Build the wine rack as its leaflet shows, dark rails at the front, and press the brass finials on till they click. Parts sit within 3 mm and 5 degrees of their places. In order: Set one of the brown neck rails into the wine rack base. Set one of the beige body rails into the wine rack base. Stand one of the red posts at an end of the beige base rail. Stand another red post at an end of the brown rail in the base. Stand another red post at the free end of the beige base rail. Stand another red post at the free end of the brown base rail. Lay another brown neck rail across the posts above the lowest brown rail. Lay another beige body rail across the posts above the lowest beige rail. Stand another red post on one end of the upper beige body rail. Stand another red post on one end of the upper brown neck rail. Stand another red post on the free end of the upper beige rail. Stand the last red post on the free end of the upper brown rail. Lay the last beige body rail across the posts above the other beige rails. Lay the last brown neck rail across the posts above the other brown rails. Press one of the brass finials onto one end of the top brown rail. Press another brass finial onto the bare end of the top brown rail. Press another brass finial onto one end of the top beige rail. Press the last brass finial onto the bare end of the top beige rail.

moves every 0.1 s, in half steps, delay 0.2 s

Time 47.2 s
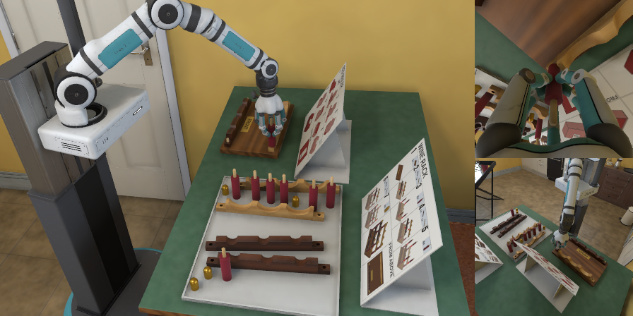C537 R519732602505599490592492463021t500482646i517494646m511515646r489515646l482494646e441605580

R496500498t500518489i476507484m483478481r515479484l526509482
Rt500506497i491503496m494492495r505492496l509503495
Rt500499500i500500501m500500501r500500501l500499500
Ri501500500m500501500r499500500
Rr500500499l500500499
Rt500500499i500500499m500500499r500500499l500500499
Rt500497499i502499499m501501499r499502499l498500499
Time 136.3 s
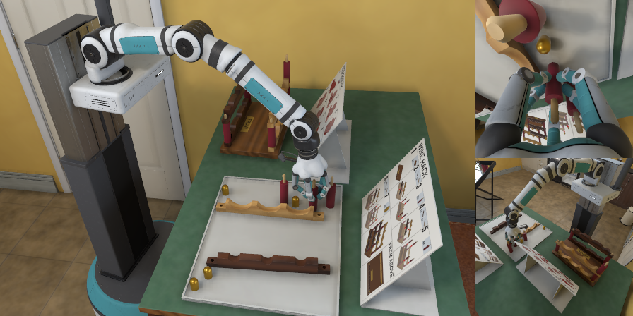C537 R547740521512599494599488502026t500479647i520494647m512517647r488517648l481494648e461624563

R498480500t500528481i463512468r523467468l536511469
R494462503t500525484i466511473m479472475r521470473l533510474
R484440514t500520488i472510480m483477481r517475480l527508481
R474426529
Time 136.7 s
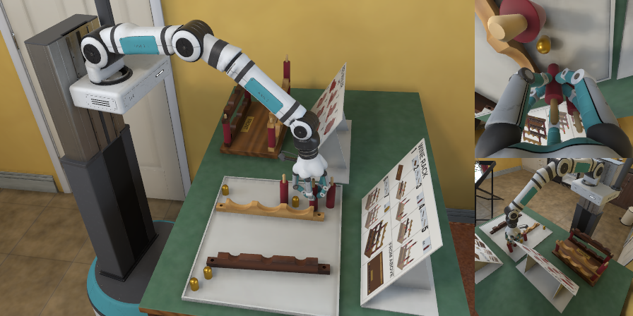C537 R547739521512599494599488502021t500482645i517494646m511515645r490515646l482495646e461623563

R460426548t500521487i470510478m481476479r518473478l529508479
R448440565
R441456576502500502500t500520488i472510479m482477481r517474479l527507481
R439466580
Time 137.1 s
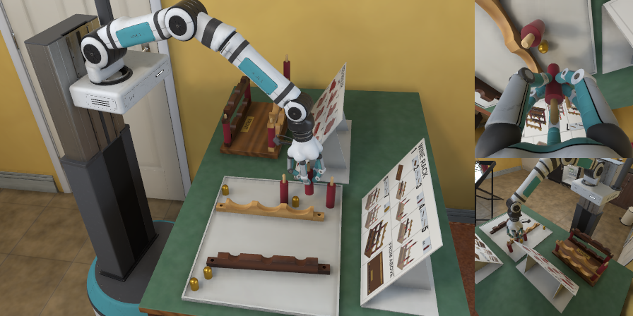C537 R542725527513599494599487502021t500481646i518494646m511515645r490515646l482494646e457605567

R437470579t500522486i470511477m481476479r518473477l529508478
R435470579502498502500t500523485i468511475m480474477r519471475l531509476
R435470579t500526483i465512471m478472473r521469471l534510473
R437470577t500527482i464513469m478470471r522467469l536510471
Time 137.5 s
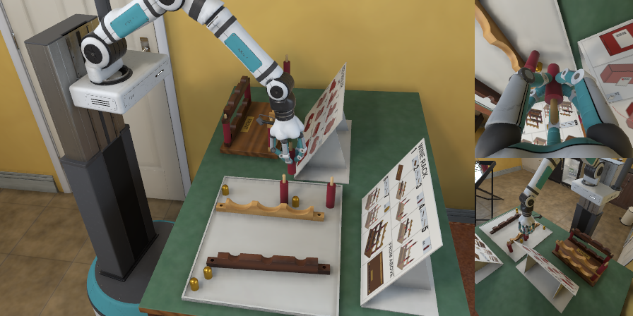C537 R530717544512599494599488502021t500481646i518494646m511515645r489515646l482494646e450587575

R437470579502500502500t500528480i462513467m477469469r523466467l537511468
R437472579
R437472579502500504500
R437470577
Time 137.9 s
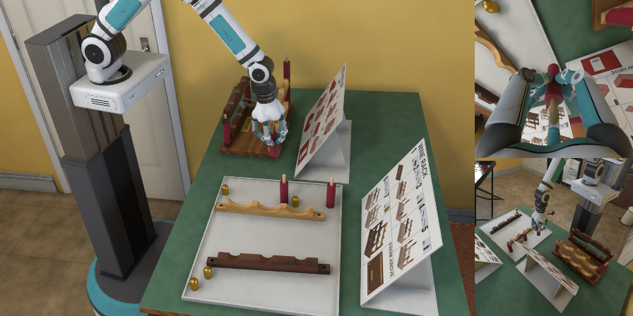C537 R518712559512599494599488503021t500482645i517494646m511515645r489515646l482494646e442575584

R437470577502498502500
R435470579
R435470579
R437470577502500502500
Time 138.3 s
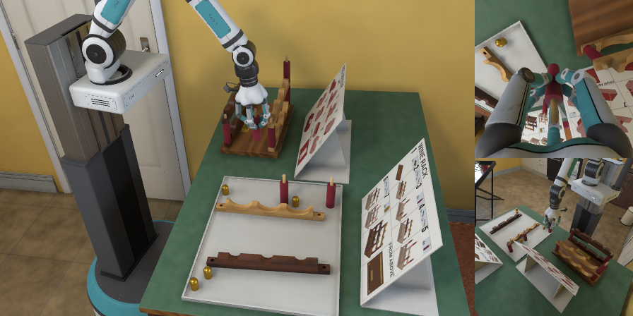C537 R503705579510599495599490503021t500482645i517494646m511515645r489515646l482494646e431565593

R437472577
R437472577
R439472576502500502500
R444474570
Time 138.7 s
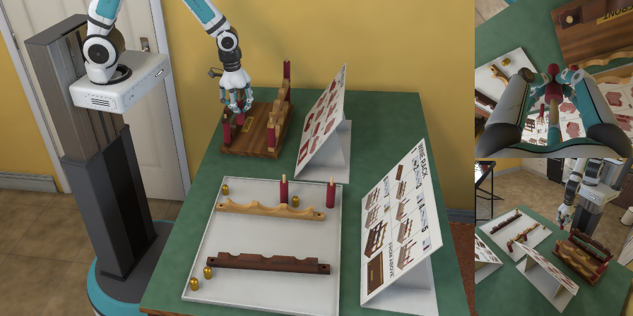C537 R490699596509599495600491503021t500482645i517494646m511515645r489515646l482494646e419558600

R458480554
R470486535
R484492516
Ri462513466l538510468
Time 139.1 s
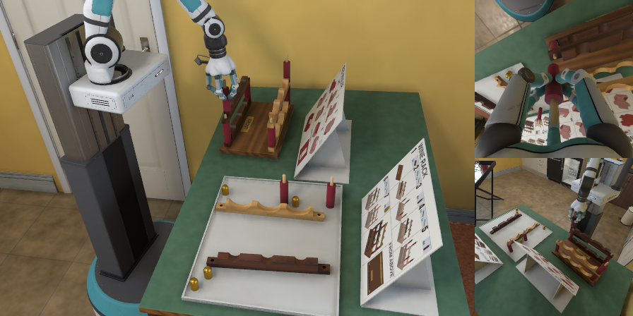C537 R478694611509600495600491503021t500482645i517494646m511515645r489515646l482494646e408554605

hold
hold
hold
hold
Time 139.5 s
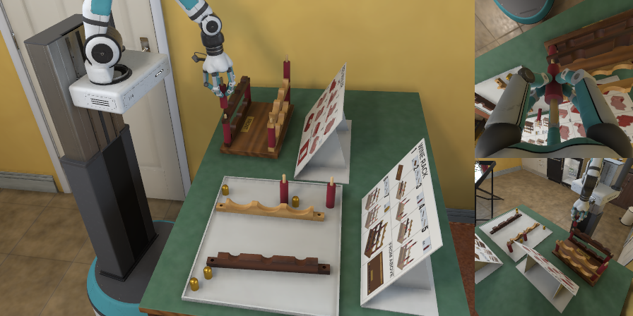C537 R476694614508600496600492503021t500482645i517494646m511515645r489515646l482494646e406553605

hold
R498500498
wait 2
R498498498
hold
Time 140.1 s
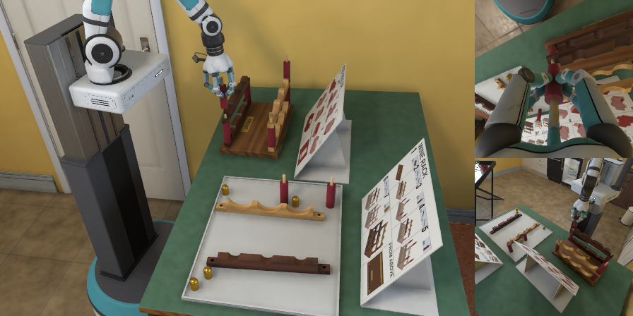C537 R476694613508600496600492503021t500482645i517494646m511515645r489515646l482494646e406553605

R498502498
R496510498
R496516496
R498520496
R498522498
R498520500
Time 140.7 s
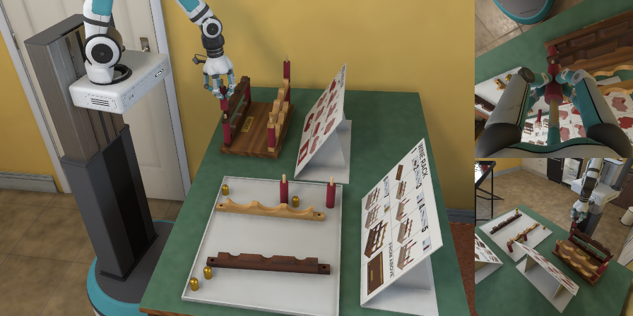C537 R476696613508600496600492503021t500482645i517494646m511515645r489515646l482494646e408554605

R498518500
R498514498
R496512498
R496512498
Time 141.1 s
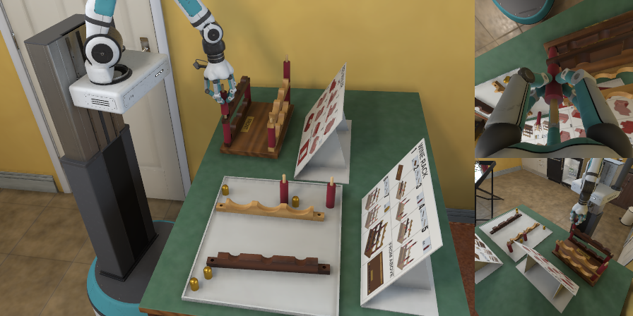C537 R477701613508600496600492503021t500482645i517494646m511515645r489515646l482494646e413555606

R498514500
R498514500m476470469r522466467l538510467
R498508500
R496502498
